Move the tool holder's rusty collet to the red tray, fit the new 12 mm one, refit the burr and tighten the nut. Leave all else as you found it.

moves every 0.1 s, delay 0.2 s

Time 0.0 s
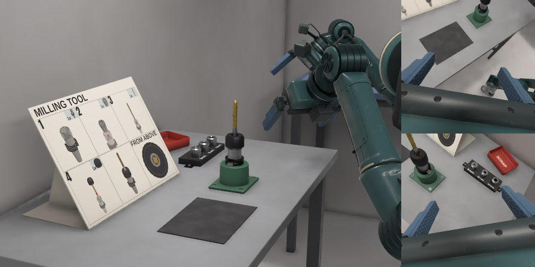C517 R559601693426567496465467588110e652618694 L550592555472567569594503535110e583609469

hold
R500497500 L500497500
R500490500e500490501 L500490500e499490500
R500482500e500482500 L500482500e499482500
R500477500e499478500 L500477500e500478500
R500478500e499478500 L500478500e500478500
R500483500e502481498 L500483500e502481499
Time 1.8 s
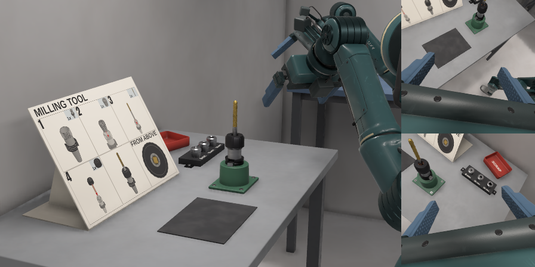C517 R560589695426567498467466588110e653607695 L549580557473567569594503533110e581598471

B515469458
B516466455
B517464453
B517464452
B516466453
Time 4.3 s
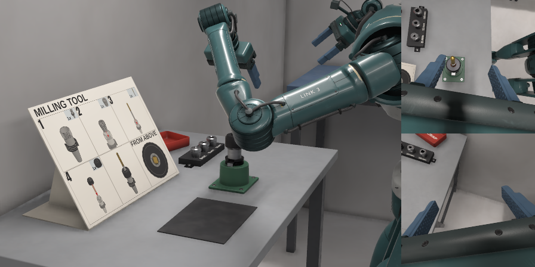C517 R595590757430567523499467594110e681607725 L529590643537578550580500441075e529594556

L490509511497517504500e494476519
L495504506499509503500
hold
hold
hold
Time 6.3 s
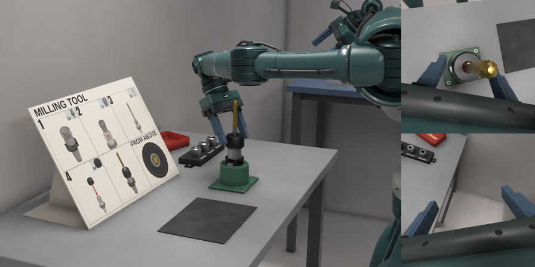C517 R595589757430567523499467594110e681607725 L527630650534586463427500432072e530571599

L501501500
L501502500500500501466
L501501500
hold
hold
L500500500
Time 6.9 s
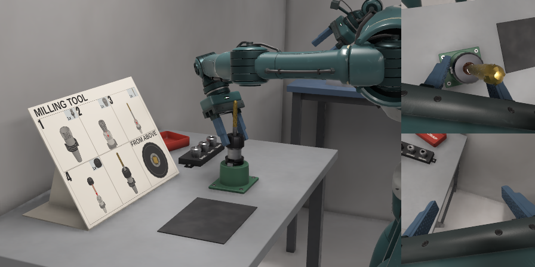C517 R595589757430567523499467594110e681607725 L527630650534587463427499432054e530571599

hold
L500500500501498500500
L500500500501489500500
L501500501500478500500
L501501501500465500500
L501501502501454500500
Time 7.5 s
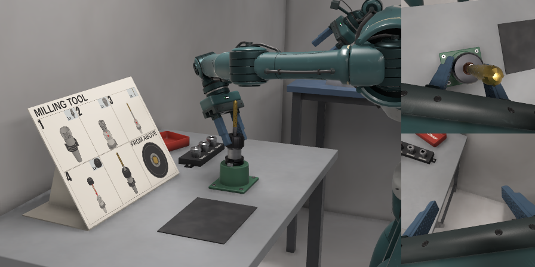C517 R595590758430567523499467594110e681607725 L527630650536587465431500428050e530571598

L501501502501449500500
L501502502501448500500
L500502502501448500500
L500502502501448500500e496501449
L499502502501449500500
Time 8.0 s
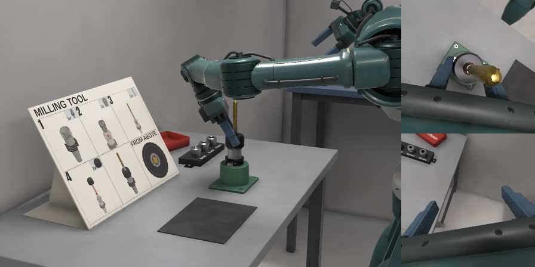C517 R595589757430567523499467594110e681607725 L527630651550587502505500400050e524574579

L499502502501449500500
L498502502500451500500
L498502501500454501500
L498502501501457501500e502486481
L498502500501459501500
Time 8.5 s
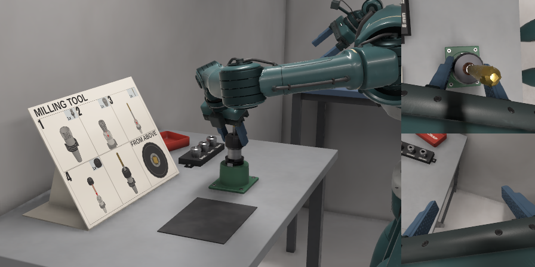C517 R595589757430567523499467594110e681607725 L527630652528587542583500445050e524573556

L498502500500460500500e500496497
L498502500500460500500
L498502500499459500500
L498502499500456501500
L498502499500451501500
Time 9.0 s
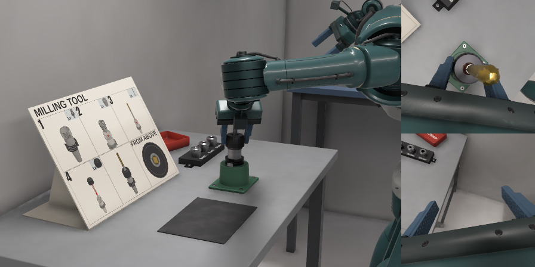C517 R595590757430567523499467594110e681607725 L526630652491586550598500518050e524569551

L498502498500449500500
L499502498500448500500
L499501498500448501500e504512550
L500501498500448501500
L500501498500448501500e508500548
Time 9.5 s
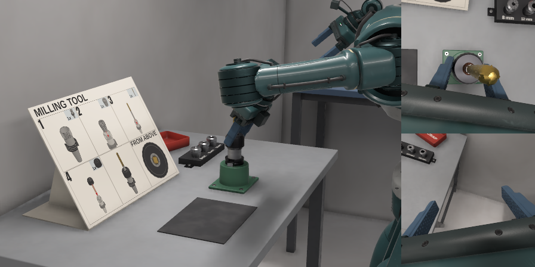C517 R595589757430567523499467594110e681607725 L525630652456586525549499587050e524576567

L501501498500448501500e508481547
L501501498500448501500e509469544
L501501498500448501500e511465540
L501500499500455501500e511472532
L501500500500465501518e509485522
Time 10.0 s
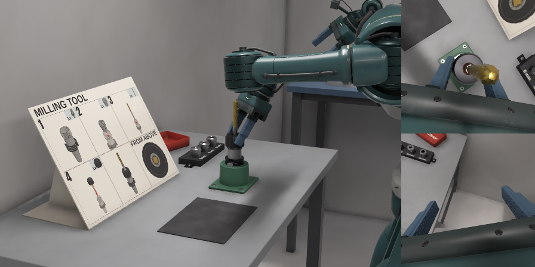C517 R595589757430567523499466594110e681606724 L525630650455587479457500590050e527571591

Re501498499 L501500500500478501500e506492512
hold
hold
hold
L499500500500507500500
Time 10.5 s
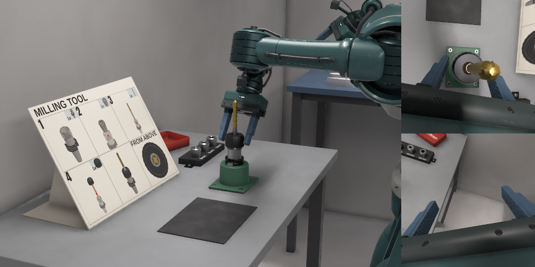C517 R595590757430567523499467594110e681606724 L526630650472586458416500555068e531563601

L499500501500518500500
L499500501500532500500
L499500501500546500500
L498500502499554500500
L499500503499556499500
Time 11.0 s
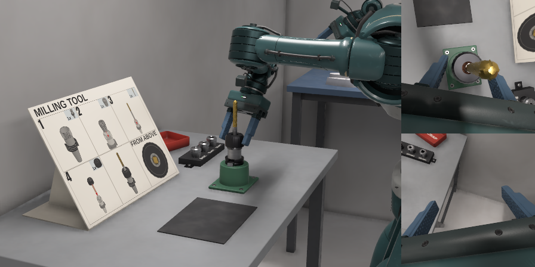C517 R595589757430567523499467594110e681606724 L525630650462586467433499574068e530560598

L500500502499556499500
L500500502500555500500e492486457
L501501502500556500500
L502500502499556499500e497489453
L502500502499552499500
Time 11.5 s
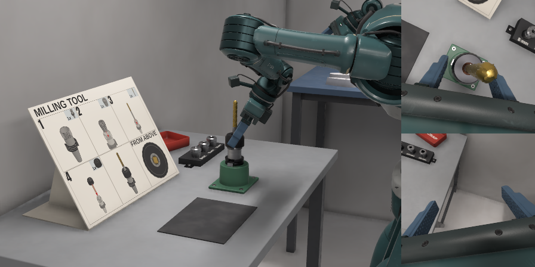C517 R595590757430567523499467594110e681606724 L525630651451586514528500596068e525553580

L501500502500546500500e503485472
L501501501500541500500
L501499501500536500500e504483490
L501500500500532499500
L501500501500529500500e499506491
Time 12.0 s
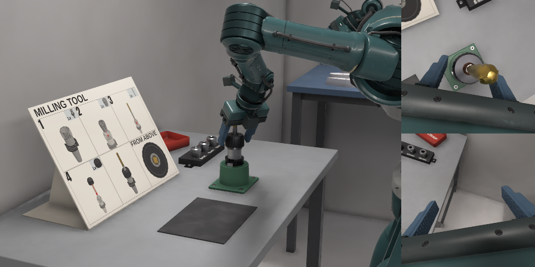C517 R595589757430567523499467594110e681606725 L526630652481586546593501538068e525546562

L501500501500528500500
L502501499499530500500
L502500499500533500500
L503501499500535500500
L502501499500539500500
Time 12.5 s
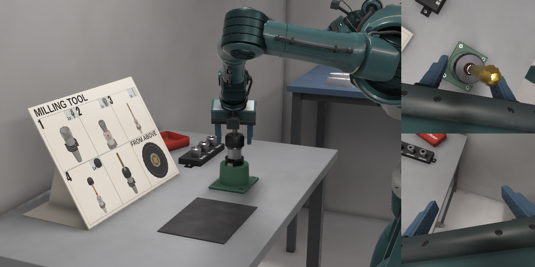C517 R595589757430567523499467594110e681606724 L526630652508587549599500484068e525550557

L502501499500547500500
L502500499500553500500
L502500499499556500500
L502500498499556500500
L502500498499556500500
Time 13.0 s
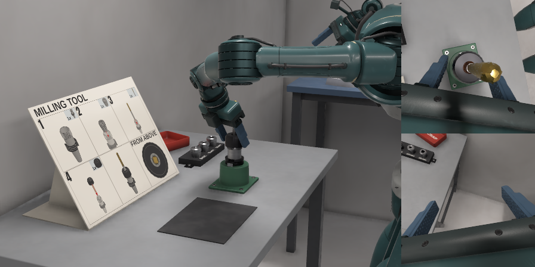C517 R595589757430567523499467594110e681606725 L527630652541586530559500419068e523564565

L500500497500556500500e511500555
L500500497500557500500
L498499498499551501500
L499499498499540501500
L498500498500526501500
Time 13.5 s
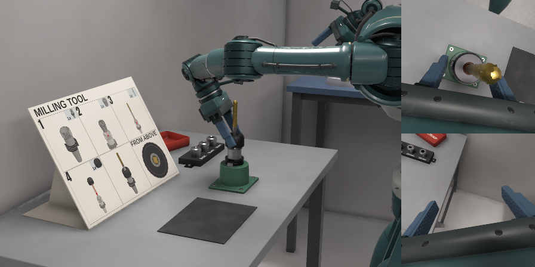C517 R595590757430567523499467594110e681607725 L528630651547586481460501408068e527567592

L499500499500512500500
hold
hold
L500500500500500501470
hold
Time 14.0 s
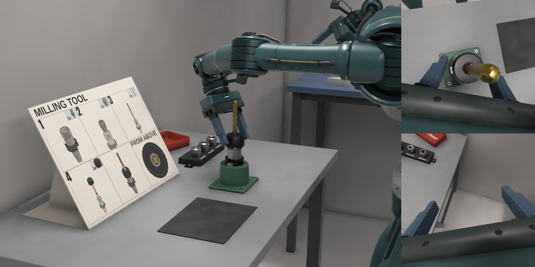C517 R595589757430567523499467594110e681607725 L527630650534586463427500432068e530566600

L500500500500500500500
hold
hold
hold
L500501500500499500500
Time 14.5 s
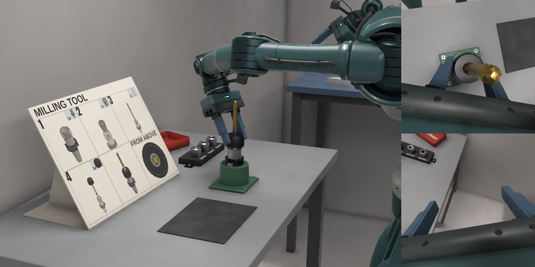C517 R595589757430567523499467594110e681607725 L527630650534587463427500432050e530566600

L500501501500491500500
L501501501500479500500
L501501501501465500500
L501501502501455500500
L501502502501449500500e486498456
L500502502501447500500
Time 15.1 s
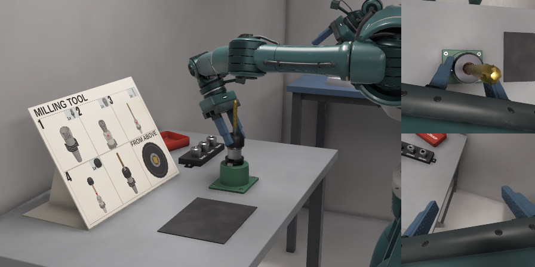C517 R595590757430567523499467594110e681607725 L527630650543587474449500414049e528567595

L500502502500448500500
L499502502500448500500
L499502502500448500500
L498502502500448500500e501484459
L498502502500452500500
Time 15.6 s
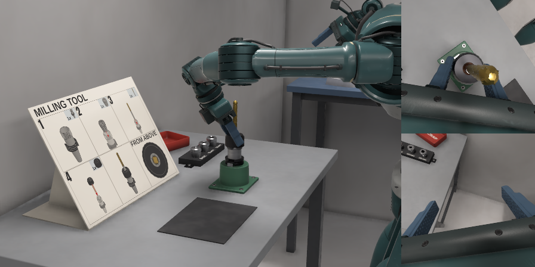C517 R595589757430567523499467594110e681606724 L527630652546587520539500408049e523565570

L498502501500456501500e504470481
L498502501501460501500
L498501500501467500500
L498501500500472500500e505468510
L498501500500474500500
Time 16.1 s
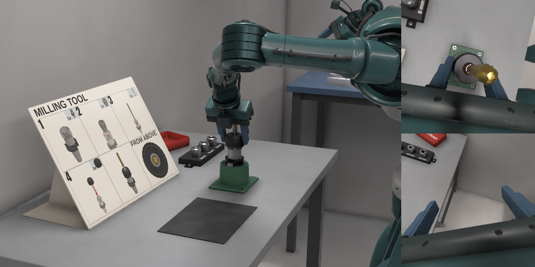C517 R595589757430567523499466594110e681607725 L527630652515586548595500469049e524553557

L498501500499473500500e503483512
L498501499499472500500
L498501499499471500500
L498501500500470500500
L498501499500462500500
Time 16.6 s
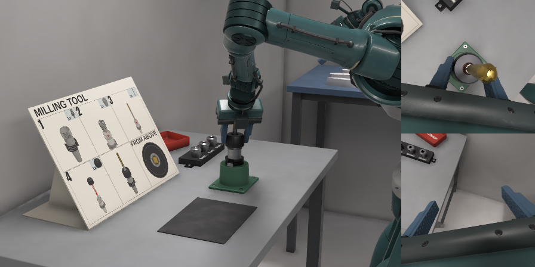C517 R595589757430567523499467594110e681606725 L526630652490586550598500519049e526542561

L498501499500453500500e496514526
L498501499500449500500
L499501499500447500500e502510544
L499501499501447500500
L499501499501448500500e507511542
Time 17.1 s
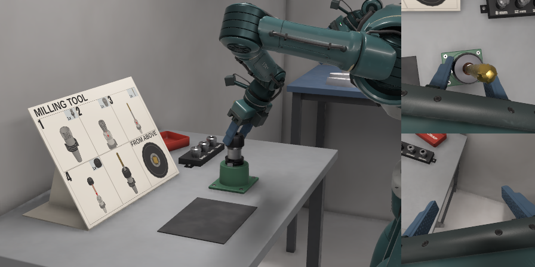C517 R595589757430567523499467594110e681606725 L525630652460586530560500580049e525548572

L500500499501448500500
L500500499501448500500
L501500499501448501500
L501500499501449501500
L502500499501457500500
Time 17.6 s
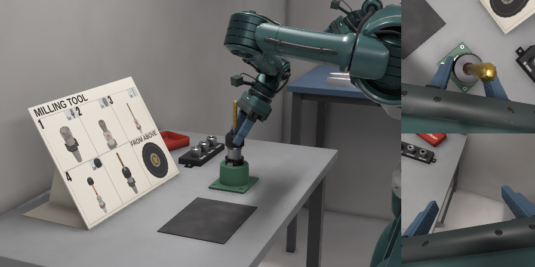C517 R595589757430567523499467594110e681606725 L525630650452586484469500595049e528554593

L502500500501469500519
L501500501501482501500
hold
hold
L500500499501502500500
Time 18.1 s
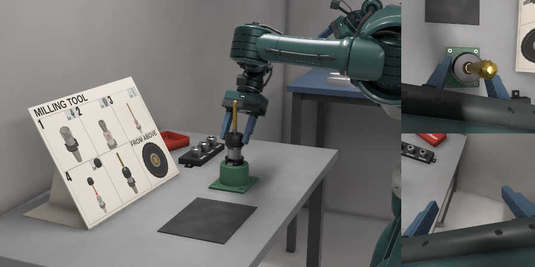C517 R595589757430567523499467594110e681606725 L526630650472586458417500556060e531561602

L499500500500510500500
L499500501500522499500
L499500501500537499500e495484487
L499500501499549500500
L499500502499555500500
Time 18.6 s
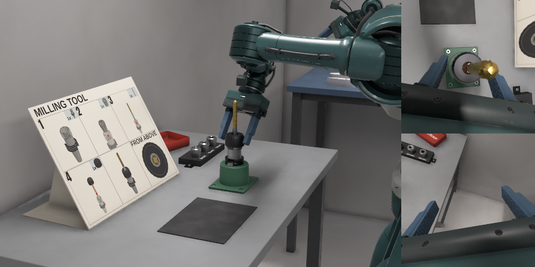C517 R595589757430567523499467594110e681606725 L525630650466586463426500567068e531559600

L499501503499556499500
L499500502500556499500
L501500502500555500500e492487456
L502500502500556500500
L502500502499555500500
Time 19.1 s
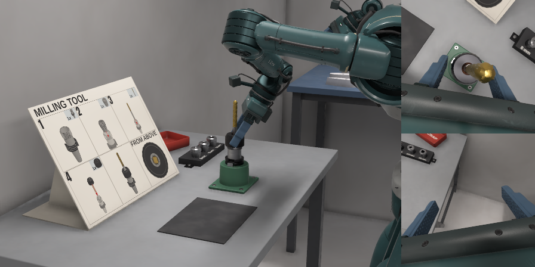C517 R595589757430567523499467594110e681606725 L525630651450586507514500599068e526551584

L501500501499550500500e500491462
L501500501500544499500e503486474
L502501501500540499500e506479488
L501500501500534500500
L500499501500529500500
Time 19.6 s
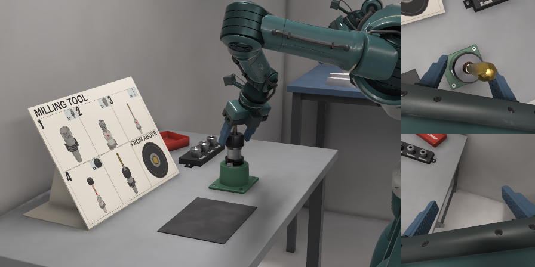C517 R595589757430567523499467594110e681606725 L526630652476587544588500547068e525545564

L500499501500526500500e497511489
L501500501500526500500
L502502499499529500500
L502501499500533500500
L503500499500535500500
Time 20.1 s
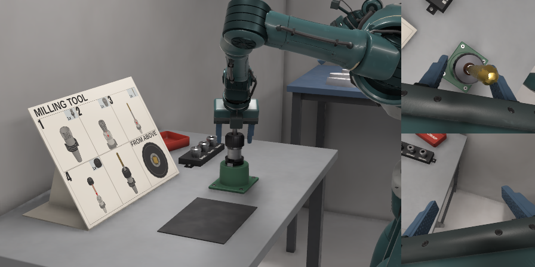C517 R595589757430567523499467594110e681606724 L526630652503586550600500494068e525545559

L502501499500539500500
L502501500499546500500
L502501499499552500500
L502500498500556500500
L502500498500557500500
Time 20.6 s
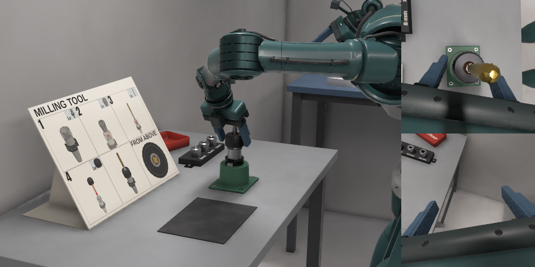C517 R595589757430567523499467594110e681606724 L527630652534587537574500432068e523561561

L502499498500557500500e507504556
L501499497499556500500
L499499497499557500500
L498500497499552500500
L498500498499541501500
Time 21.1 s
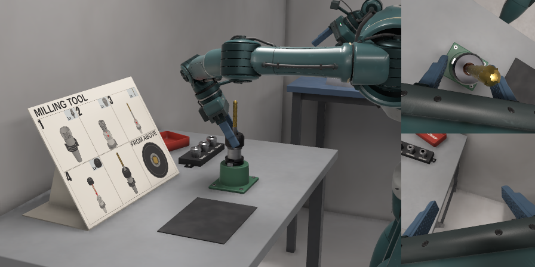C517 R595590757430567523499466594110e681607725 L528630651549586491481501402068e525566587

L498500499500526501470
L499500499500512501500
hold
L500501500
hold
